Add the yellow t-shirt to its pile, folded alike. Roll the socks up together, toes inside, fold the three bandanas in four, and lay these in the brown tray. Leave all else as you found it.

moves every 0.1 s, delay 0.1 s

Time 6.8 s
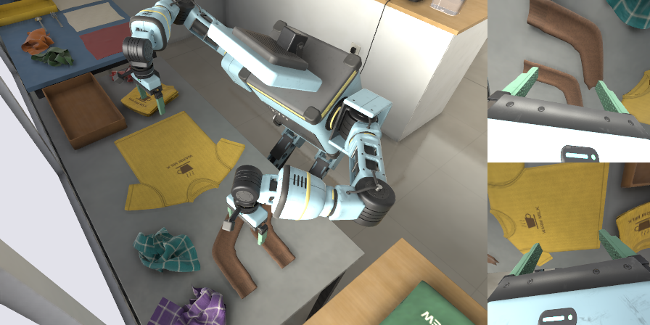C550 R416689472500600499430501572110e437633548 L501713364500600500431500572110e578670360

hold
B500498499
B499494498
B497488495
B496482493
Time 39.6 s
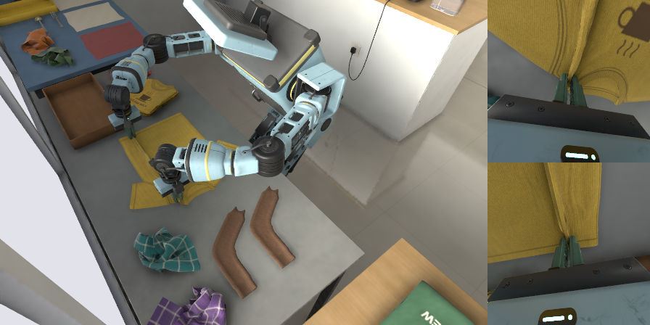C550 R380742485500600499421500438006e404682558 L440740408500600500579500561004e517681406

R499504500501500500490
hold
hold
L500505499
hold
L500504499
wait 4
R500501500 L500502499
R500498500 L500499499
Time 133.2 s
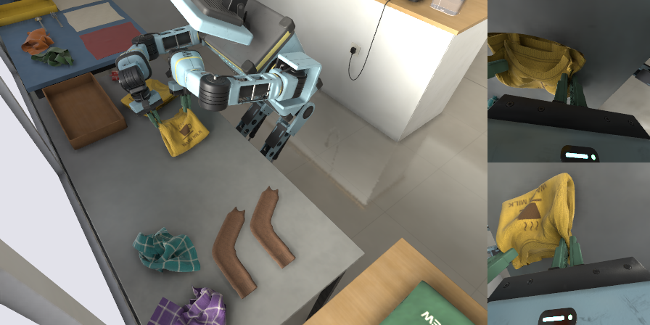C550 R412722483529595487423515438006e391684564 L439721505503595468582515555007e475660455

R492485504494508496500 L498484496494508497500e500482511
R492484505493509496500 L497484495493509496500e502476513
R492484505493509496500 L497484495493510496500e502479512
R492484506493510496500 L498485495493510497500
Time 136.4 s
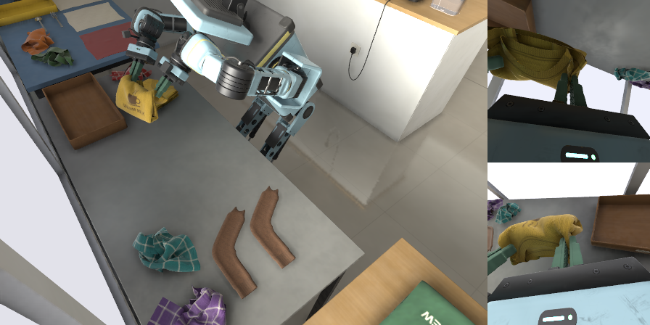C550 R389685504464562430415510552006e383677610 L418685483439561450569510428007e492642446

R499500502499503500500 L497500498499503501500
R499500502500502500500
L500500500500501500500
hold
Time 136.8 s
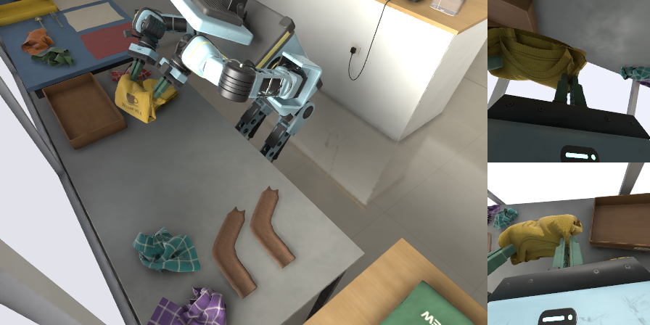C550 R389685505461561431418510556006e383677610 L416685483436560452566510425007e493643445

hold
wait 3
B499496501
B498491503
B498486504
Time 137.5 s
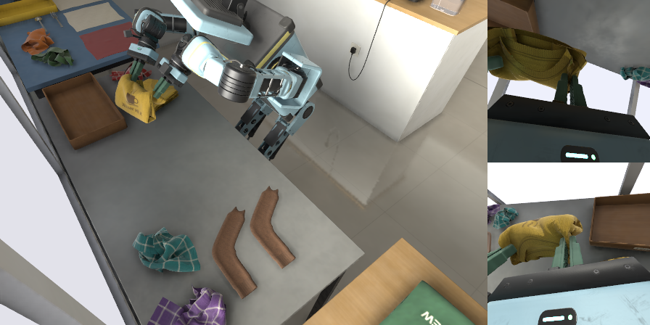C550 R389685505461561431417510555006e383677610 L416685483436561452566510425007e493643445

L499499502 B497482505
B496478507
R500500500 B496474508
B495471509
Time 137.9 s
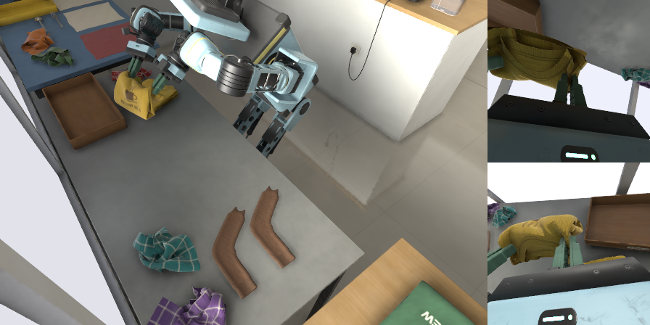C550 R386685510462561430416510554006e379677615 L414685489437561451567510426007e492643451

B495468510
B494466511
B494464511
B494463511
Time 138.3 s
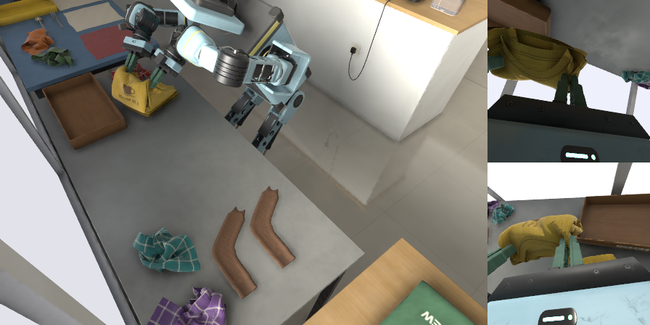C550 R381685519464561429415510551006e371677622 L409685499439561449569510428007e488643463

B494462511
B494463511
B494464511
B494466511
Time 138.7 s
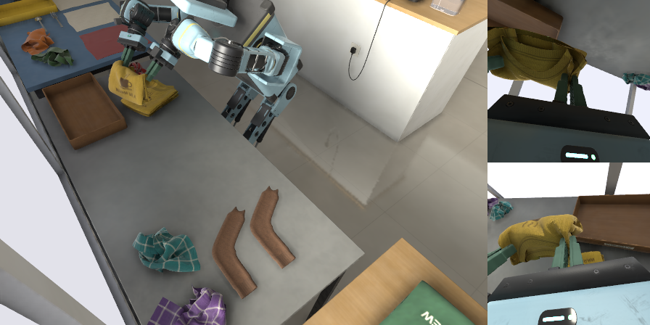C550 R374685529467561428413510549006e361677632 L403685510440561447571510431007e484643476

B494467510
B495470509
B496473508
B496477508
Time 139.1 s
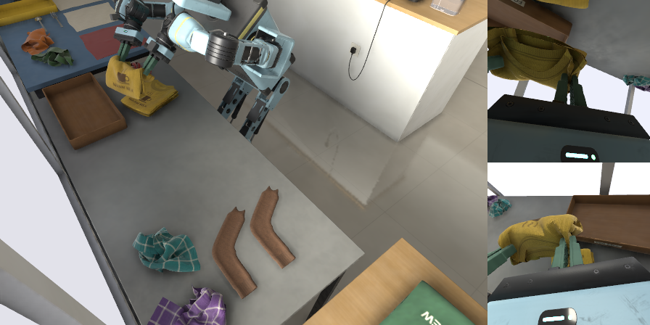C550 R369685537469561427412510546006e352677640 L399685519442561445574510433007e480643488

B497481506
B498486504
B498490503
B499495502
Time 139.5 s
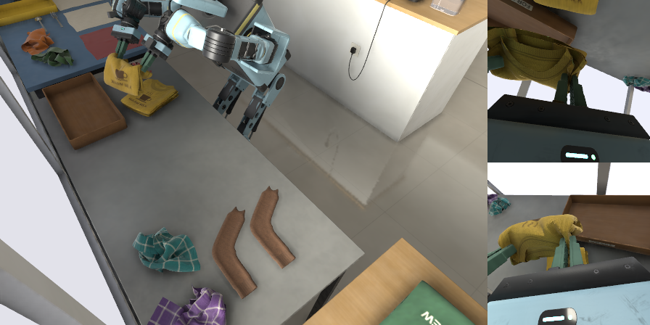C550 R366685542470561426411510544006e347677644 L396685524443561444575510434007e477643495

hold
hold
hold
hold
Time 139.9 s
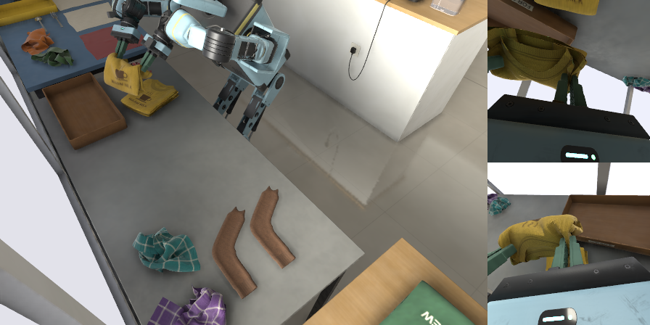C550 R366685542470561426411510544006e346677645 L396685524443561444575510434007e477643496

hold
hold
hold
R500500500501500499500 L500500500501500499500
R500500500502500499500 L500500500502500499500
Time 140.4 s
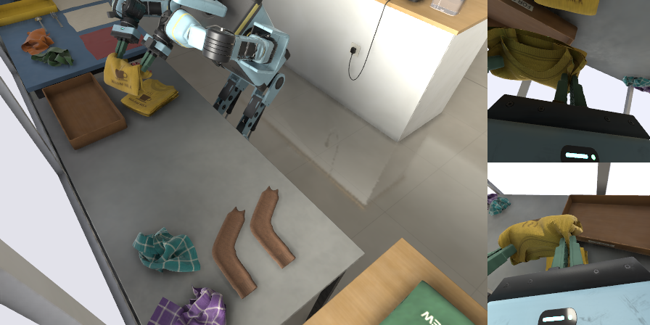C550 R365685542470561426411510544006e346677645 L396685524443561445575510434007e477643496

R500501500504500498500 L500500500504500498500
R500502500506500496500 L501501500506500496500
R500501500507500495500 L501501500507500494500
R500502500509500494500 L500501501509500494500
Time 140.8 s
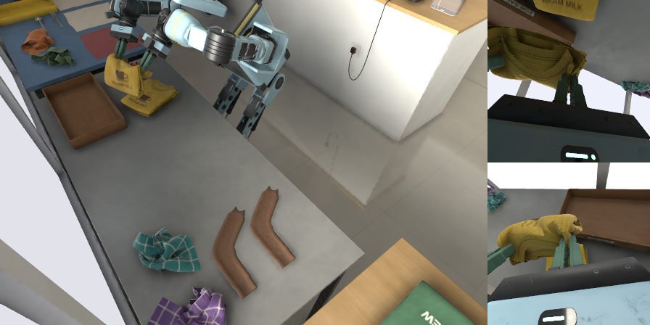C550 R365685542473567431411511545006e346676643 L396685524446567449575511435007e477643495

R500502500510500494500 L500501501510500493500
R500502500510501493500 L501501500510500493500
R500502500510501493500 L501501500510500493500
R500502500511500493500 L500502500511500493500
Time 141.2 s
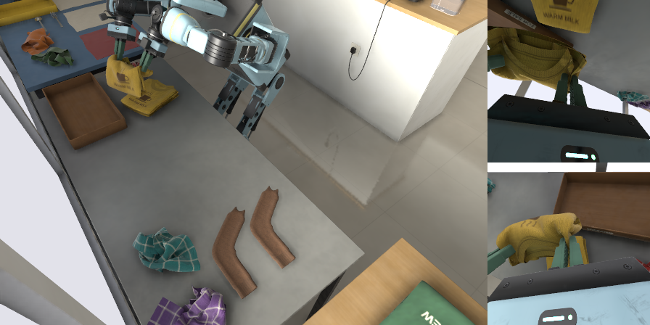C550 R366686542480579441413513547006e347673639 L396685524454579460577513437007e478645494

R500501501511500493500 L500502501511500493500
R500501500510500493500 L501501501510500493500
R500501500510500493500 L501501501510500493500
R500502501510500494500 L501502501510500493500
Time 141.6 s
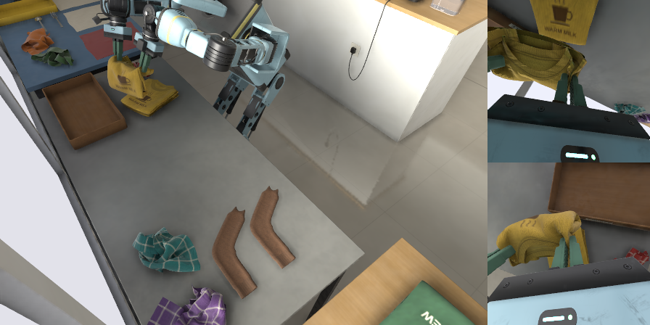C550 R366687542490589455414515548006e348671633 L396686524463589473578515439007e477648492

R500502501510501494500 L500502500510500493500e497504500
R500502501511501493500 L500502500510500493500
R501502500511500493500 L501502500510500493500
R500503500510500493500 L501502501511500493500
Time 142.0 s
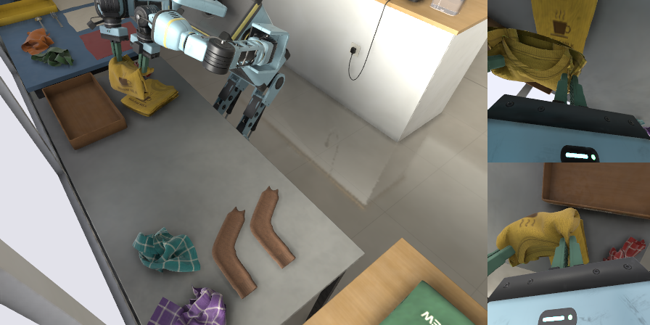C550 R366688542499595470416515551006e349669627 L396687525472595487580516442007e476650492

R500504501510500493500e505493487 L500502501511500493500
R500504501510500493500e505490489 L500503501510500493500
R500503501510500493500e506486489 L501502501510500493500
R500503501510501494500e506487490 L501502501509500493500
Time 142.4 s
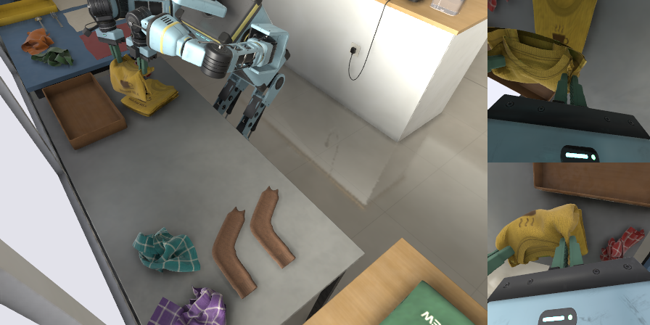C550 R366689542509598484417516553006e351666621 L396688525482598503581516444007e474654492

R500503501509501495500e505491492 L501503500508500494500
R500502500506500496500 L500501500507500496500
R500502500504500497500e503495496 L500502500505500497500
R500502500503500498500 L500501500502500498500
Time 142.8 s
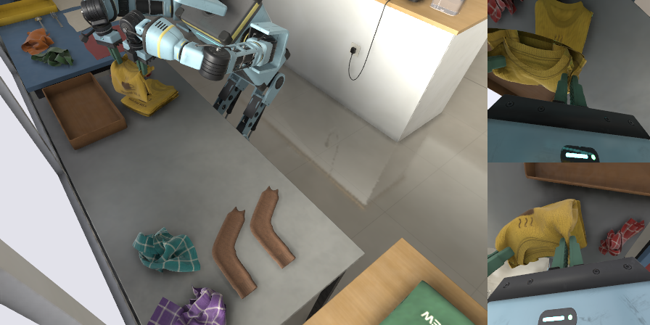C550 R366691542516599496418516555006e354662617 L397689525490598515583517446007e472656492

hold
hold
L500500500
hold
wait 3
